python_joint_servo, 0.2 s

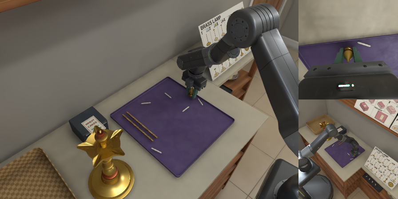R joints 21 66 65 0 49 -102, 609 -281 28, 0 0 -100, -99 15 0, 27. Torso joints 503. Base. Camera 265 489 835, 43 -54 -72, -78 -63 1
arm.servo_j([0.368, 1.145, 1.138, 0.004, 0.856, -1.787])
arm.gripper.move(0.027)
torso.move(0.503)
base.move(0.000, 0.000, 0.000)

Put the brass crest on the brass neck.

arm.servo_j([0.346, 1.072, 1.173, 0.005, 0.895, -1.825])
arm.gripper.move(0.000)
